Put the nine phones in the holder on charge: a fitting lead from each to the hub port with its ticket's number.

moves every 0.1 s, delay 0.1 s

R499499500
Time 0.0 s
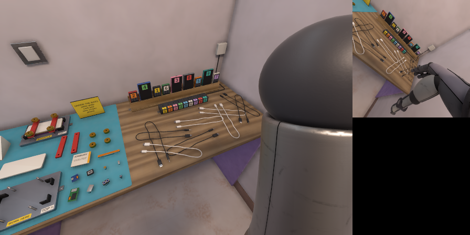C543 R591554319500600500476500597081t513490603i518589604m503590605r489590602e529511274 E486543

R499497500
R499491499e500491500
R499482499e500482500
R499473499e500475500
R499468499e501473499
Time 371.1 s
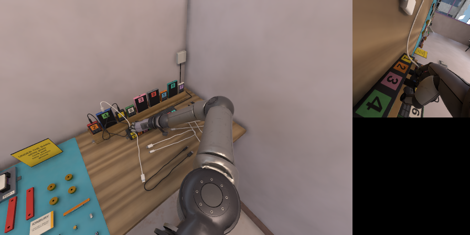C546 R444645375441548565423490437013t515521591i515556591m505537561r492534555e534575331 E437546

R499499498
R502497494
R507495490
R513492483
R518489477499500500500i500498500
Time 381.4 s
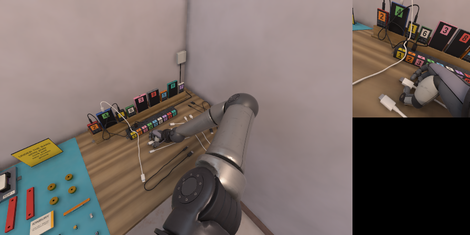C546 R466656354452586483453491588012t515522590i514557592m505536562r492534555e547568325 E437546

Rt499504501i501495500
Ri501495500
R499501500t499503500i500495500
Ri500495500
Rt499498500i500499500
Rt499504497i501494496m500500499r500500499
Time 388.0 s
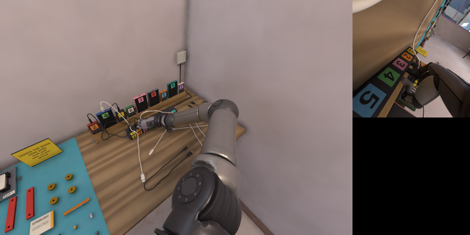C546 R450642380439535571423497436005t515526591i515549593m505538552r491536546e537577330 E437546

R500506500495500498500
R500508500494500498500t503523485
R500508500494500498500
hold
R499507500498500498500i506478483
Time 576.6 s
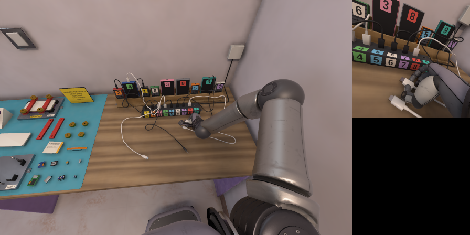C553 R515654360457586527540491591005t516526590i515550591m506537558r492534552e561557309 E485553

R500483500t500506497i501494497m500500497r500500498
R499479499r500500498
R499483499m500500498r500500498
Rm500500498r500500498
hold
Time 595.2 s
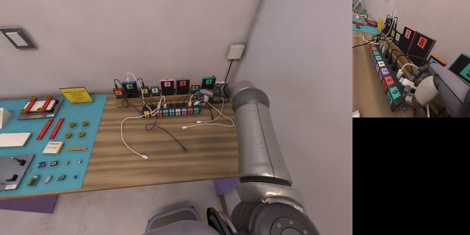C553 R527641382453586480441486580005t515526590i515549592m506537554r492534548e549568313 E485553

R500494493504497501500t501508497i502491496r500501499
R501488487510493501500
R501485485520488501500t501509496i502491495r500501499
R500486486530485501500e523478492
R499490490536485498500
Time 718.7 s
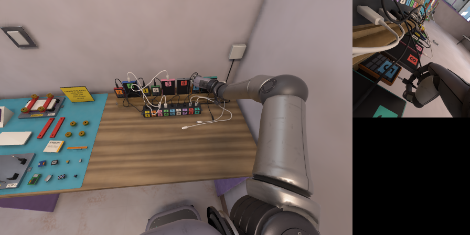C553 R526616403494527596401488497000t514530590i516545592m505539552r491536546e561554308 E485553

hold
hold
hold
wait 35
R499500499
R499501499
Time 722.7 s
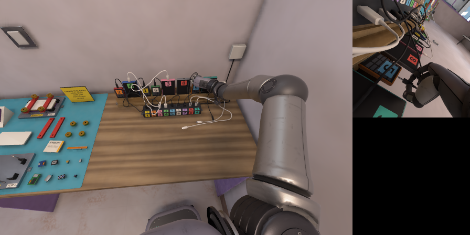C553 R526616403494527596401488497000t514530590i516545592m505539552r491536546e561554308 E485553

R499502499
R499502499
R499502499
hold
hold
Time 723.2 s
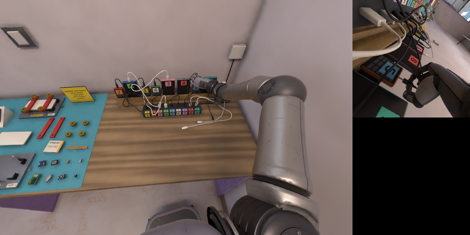C553 R526617403494527596401488497000t513530590i516545592m505539552r491536546e561555308 E485553

hold
R500502499500500501500
R500503499499500501500
R500504499499500502500i502486491m500499500r500500501
R500504499t504516491i503484490
R500505499499500502500t504518489i503482487
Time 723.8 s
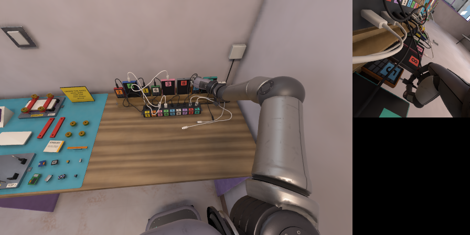C553 R526618403493527596401486497000t513530590i516545592m505538552r491536547e560556309 E485553

R500505499t504521487i504481485
R500504499499500501500t505523484i505479482
Rt506524482i505477480
Ri506477480
hold
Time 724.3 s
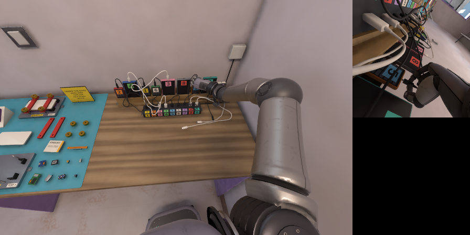C553 R526619403493528596401484497000t512531590i516545592m505538552r491536547e560557309 E485553

Rt507524482
hold
R500504499499500501500
R500505500498500502500
R501507500498500503500
R501507500498500503500
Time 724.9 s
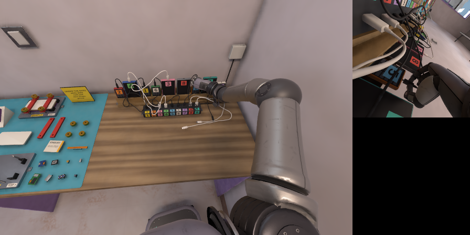C553 R526619403492529595402482497000t511531590i516545592m505538552r491536547e560558310 E485553

R501508499498500503500
R501508500498500502500
hold
R501506499
R501506499499500500500
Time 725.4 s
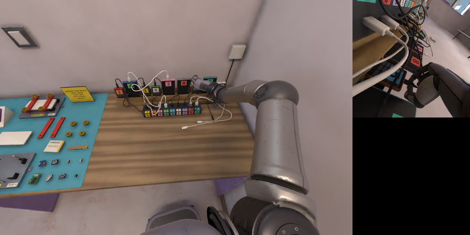C553 R527620404491530595402478498000t511531590i516545592m505538552r491536547e560560310 E485553

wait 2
R500504499t507521486i505479484
R500502499t506518489i504482487
R500500499t506516491i504483489
R500499499t506515491i504484489
Rt505511494i502489493m500500502r500499502
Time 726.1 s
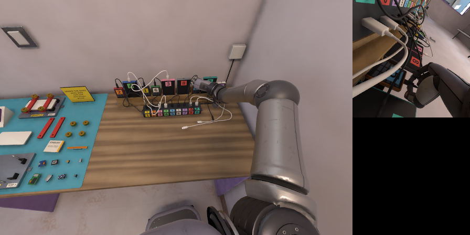C553 R526620403491530595402478498000t511531590i516545592m505538552r491536547e560559309 E485553

R501499499t504503498i501500498m500499504r500499504
Rt503497500i499507500m500499508r501498507
Rt503496500i499508500m500501506r501498506
Rt502495500i499506500m500500505r500499504
Rt501494501i499504500m500500503r500500502
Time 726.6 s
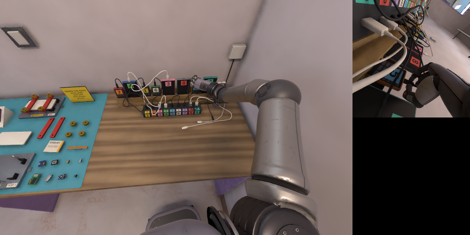C553 R527620403491531595402478498002t514530590i515551592m505537559r492534554e560558309 E485553

Ri499504500
R500499499t500494502
R500498495t500493502i499504501
R501496489
R502490479t499494502i499502501e519484489
R502484471t499497500i499502500
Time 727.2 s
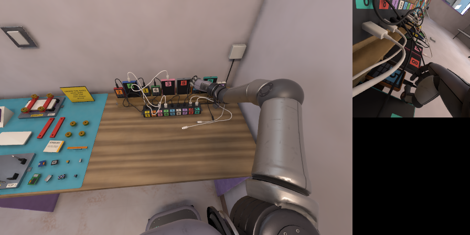C553 R527620400491531595402478498011t515523591i514556592m505537562r492534556e563556307 E485553

R501481465497499501500t499501500
R501483464492499503500
R500490466482498506500i500499500
R500497470472498509500t500501499i500498500
R499503475465499510500
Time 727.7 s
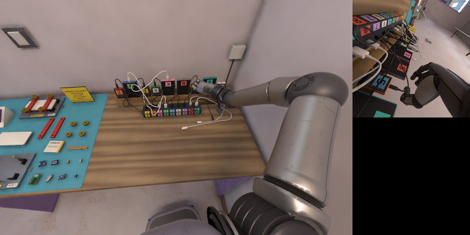C553 R528614386488543590404474500011t514523591i514557592m505537562r492534556e572544300 E485553

R498507479463501510500
R498509481461506510500
R497510482460511510500
R497509480459517511500
R497509477459522512500
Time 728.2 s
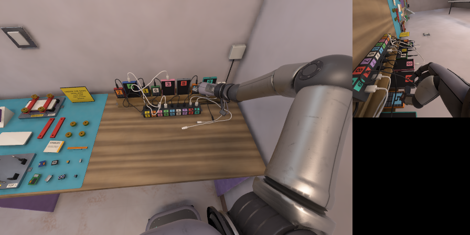C553 R527619376483583553410465525010t514524590i514555592m505537562r492534556e563535300 E485553

R498508475460527514500
R499508473461531516500e486487496
R500508472464533518500
R501509471467534519500
R501512472470533520500
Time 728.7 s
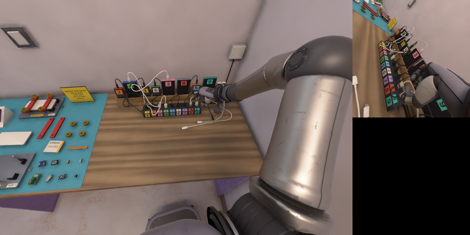C553 R526624363473596508440477577010t514524590i514555592m505537562r492534556e557529298 E485553

R501516474474530519500
R501521480482522514500
R500523486489512508500
R499518493495505503500
R499509497
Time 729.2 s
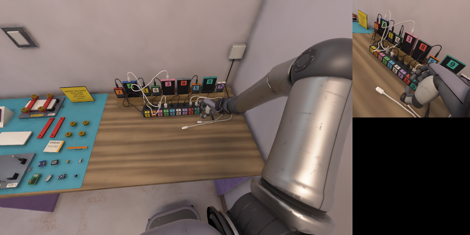C553 R526631354453588493473494596010t514524590i514555592m505537562r492534556e560531298 E485553

hold
hold
hold
R491509497
R483518495
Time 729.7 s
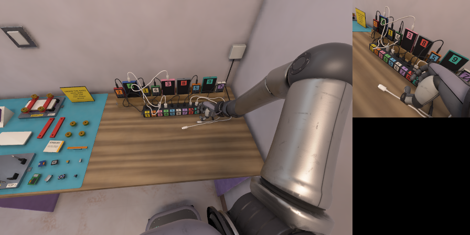C553 R526634353452587492475495597010t514524590i514555592m505537562r492534556e561533300 E485553

R477526493
R476527493501499500500
R476527493
R477527493
R479526493
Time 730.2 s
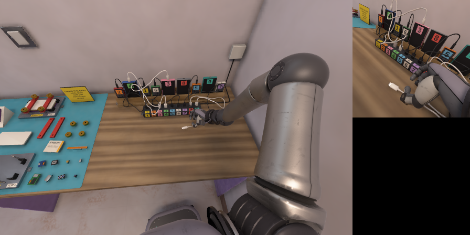C553 R516646351452588492474495596010t514524590i514555592m505537562r492534556e555542306 E485553

R483523494
R489518496
R495513498
R498508499
R499505499
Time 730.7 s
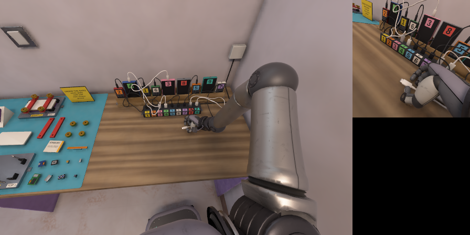C553 R511654349452587492474495596010t514524590i514555592m505537562r492534556e551548310 E485553

hold
hold
Rt500500501
Rt500503501i501495500
hold
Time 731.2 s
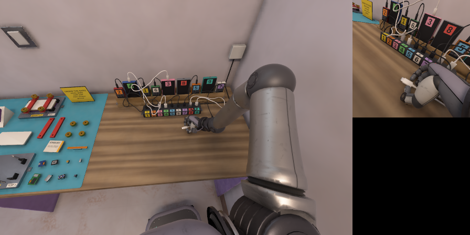C553 R511654349452587492474494596008t515525590i515554592m505537562r492534556e551549310 E485553

Rt500503501i501495500
Ri500495500
Rt499502500i500495500
Rt499498500
Rt500507496i502492494m500500499r500500499
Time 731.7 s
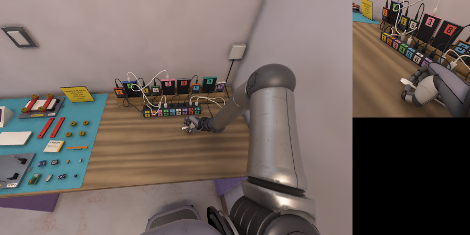C553 R511654349452587492474494596003t515527590i515548593m505537562r492534556e551549310 E485553

Rt502516491i504484488m500500497r500500497
Rt503523485i505481483
Ri504483487m500500497r500500498
R499497500t502522486i503485491m500500497r500500498
R500493499t501517491i502487494r500500498
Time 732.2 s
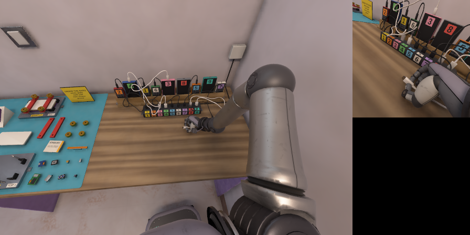C553 R511654349452587492474495596000t516531589i516544589m505537558r492534552e551549310 E485553

R500487499t501511495i502490496m500500497r500500498
R500481499t501508495i502492496r500500498
R499481499t501509494m500500498r500500498
R499487499i502492495m500500498r500500498
hold
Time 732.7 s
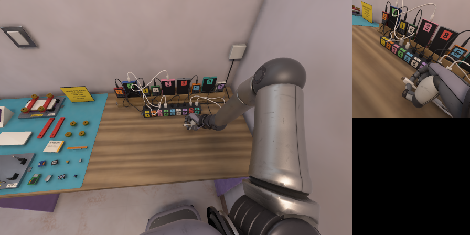C553 R511648349452588492474494596000t515530590i516544590m506537555r492534549e552544308 E485553

hold
Rm500501499r500501499
hold
R500490500t502512493i502491495
R500475501r500501499
R501458504503495496500t502514492i502489494
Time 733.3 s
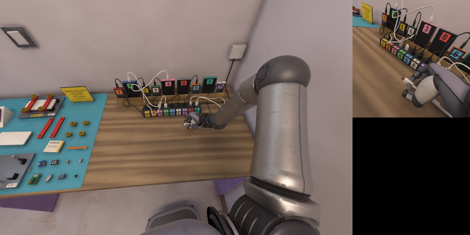C553 R512645349452587492474494596000t515530590i516544590m506538553r492535547e553540306 E485553

R503446508507487488500r500501499
R505441513512479479500t502516491i503487493
R507444517517473470500t502514492i502489494
R509451521520470464500
R510458523522469461500
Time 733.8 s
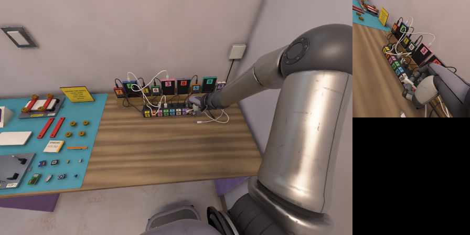C553 R515622356484599500443491582000t515530590i516544591m506538553r492536546e549522295 E485553

R512462526524471460500
R516465529525473460500
R521468534525478462500e499492492
R526470539523485466500e530503500
R530474544521496471500t502516490i503487492e553517508
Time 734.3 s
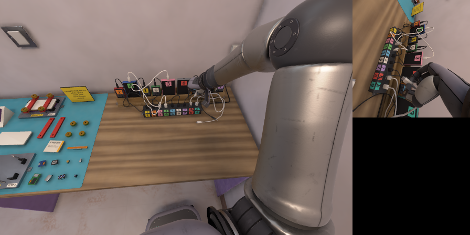C553 R524608369531588535417507555000t515530590i516544591m506538553r492536546e540515290 E485553

R535477548521510477500t503519488i504485490e550526514
R536482550523523481500t503521485i504483487e525530521
R534487549525535483500t504523483i505481485
R527496546526540484500t504525480i505479482
R522506542525541484500t504527477i506477479
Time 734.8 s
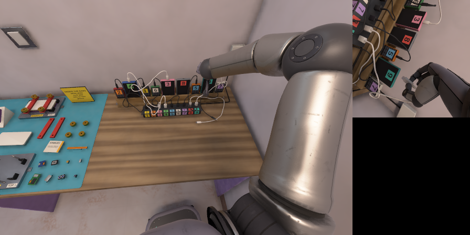C553 R541599393573554542444511582000t516531590i516544591m506538553r492536546e549528300 E485553

R515515535520534486500t504526477
R508522527513522491500
R503520517
R501513507503503499500
R500504501t504524480i506478481
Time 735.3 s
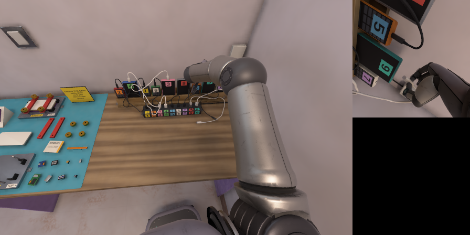C553 R547606403589538524474499597000t516532589i516544591m506538553r492536546e534547310 E485553

Rt504521483i505480485m500500499r499501499
Rt503518487i504484489m500500498
Rt502514491i503487493m500501498
Rt501513491i502488493m500500499
Rm500500501
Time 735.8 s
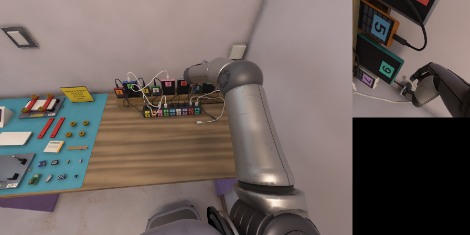C553 R547606404589538524474499597000t516531590i516544592m506538551r491537546e534547311 E485553

hold
Ri502488492r500500501
hold
hold
hold
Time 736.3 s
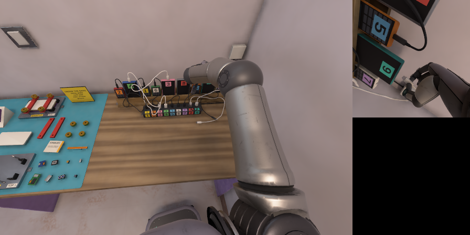C553 R547606404589538524474499597000t516531590i516544592m506538552r491537546e534547311 E485553

hold
hold
hold
hold
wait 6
R499501499501499496500
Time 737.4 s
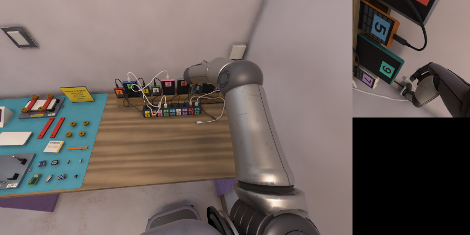C553 R547606404589538524474499597000t516531590i516544592m506538552r491537547e534547311 E485553

R499502499501498493500
R499504500502497492500
R499503500502496492500
R499503499502496493500
R499502498501497494500
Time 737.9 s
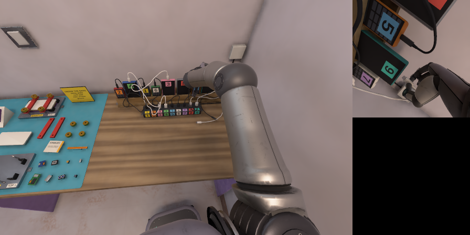C553 R547608404592527529470500595000t516531590i516544592m506538552r491537547e532549311 E485553

R499501498
hold
R499499499
hold
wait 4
R499498498
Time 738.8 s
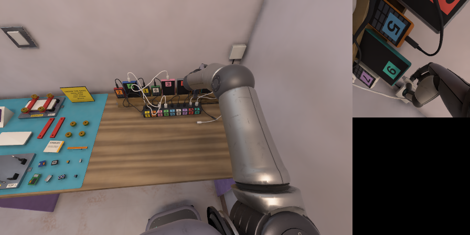C553 R547608404592525530468500595000t516531590i516544592m506538552r491537547e531550312 E485553

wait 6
R500499499
R500501499
R500502499
R499502499
R498502498t503514492
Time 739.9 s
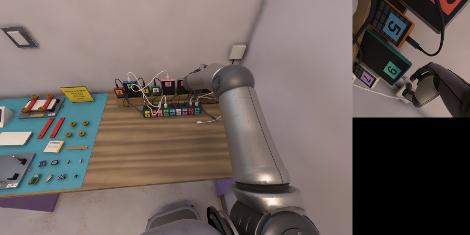C553 R547609404592525530469500595000t515531590i516544592m506538552r491537547e531550312 E485553

R498502498
Rt504515491i503487492
R499502499t504518488i504485489
Rt504521486i504483487
Rt504523483i505481484
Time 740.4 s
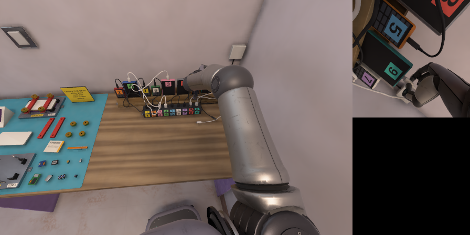C553 R547609404592524530469500595000t516531590i516544591m506538552r491537547e531551312 E485553

Rt505525480i506479481
Rt505526478i506477479
hold
hold
R497501499501500499500
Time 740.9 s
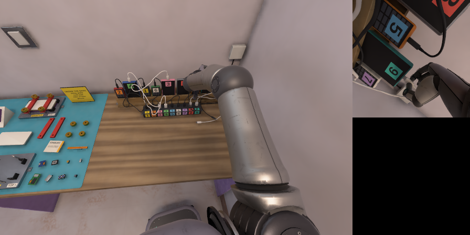C553 R547609404592524530469500595000t515532589i516544591m506538552r491537547e531551312 E485553

R497502499502500498500
R496503499503500498500
R497505499503500498500
R497505499
hold
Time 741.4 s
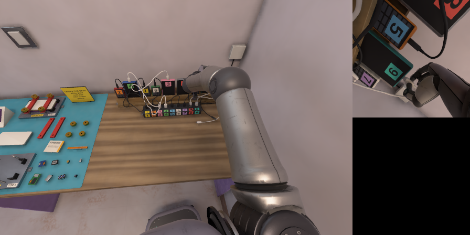C553 R547610404593521531469497595000t514532590i516544591m506538552r491537547e530552313 E485553

hold
hold
hold
hold
hold
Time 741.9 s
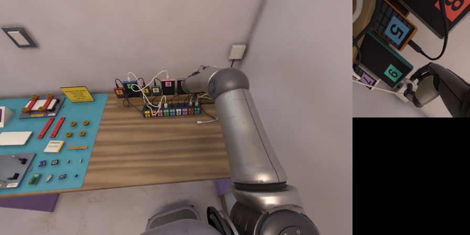C553 R546610404593521531469497595000t513532590i516544591m506538552r491537547e530553313 E485553

R499503498501500500500
R499503498503500500500
R499504497504500500500
R499504497504500500500
Rt508525477
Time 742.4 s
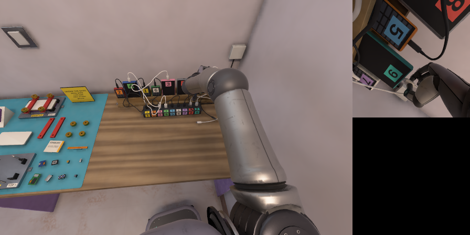C553 R546610404593520532469492595000t513532590i516544591m506538552r491537547e529553313 E485553

hold
hold
hold
hold
hold
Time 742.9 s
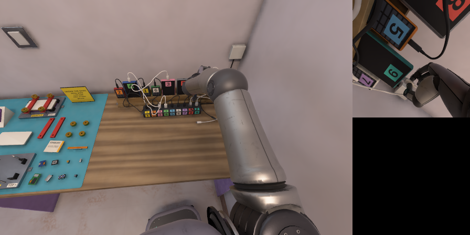C553 R547610404593519532469491595000t514532590i516544591m506538552r491537547e529553313 E485553

hold
R498504499499504500500
R498504499499508499500
R498506499500507499500
R498507499502504499500
R498509499502501500500e501509501
